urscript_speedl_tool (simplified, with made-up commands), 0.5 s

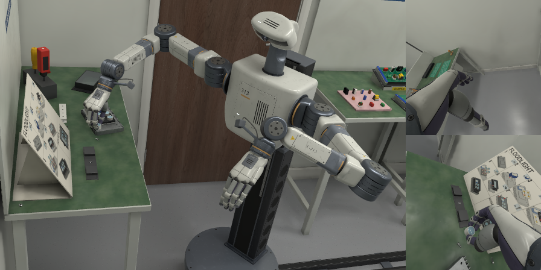R -268 1038 1642, 0 100 0, -44 0 -90, 16, tips 15 32 124, 24 65 125, 6 63 124, -10 42 56, -22 42 51. L 225 884 1108, 0 100 0, 64 0 77, 96, tips 15 12 123, 21 -106 124, 4 -106 125, -13 -107 122, -28 -104 102. Base. Camera 1130, 8 53 84, 99 -14 0

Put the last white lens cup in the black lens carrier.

right: speedl(in_tool([-0.100, -0.173, 0.035, 0.00, -0.01, -0.04]), a=5)
right: rq_move(250)
right: set_thumb([0.000, 0.000, 0.000])
right: set_index([0.000, 0.000, 0.000])
right: set_middle([0.000, 0.000, 0.000])
right: set_ring([0.000, 0.000, 0.000])
right: set_little([0.000, 0.000, 0.000])
left: speedl(in_tool([0.000, 0.000, 0.000, 0.00, 0.00, 0.00]), a=5)
left: rq_move(0)
left: set_thumb([0.000, 0.000, 0.000])
left: set_index([0.000, 0.000, 0.000])
left: set_middle([0.000, 0.000, 0.000])
left: set_ring([0.000, 0.000, 0.000])
left: set_little([0.000, 0.000, 0.000])
set_base([0.000, 0.000, 0.000])
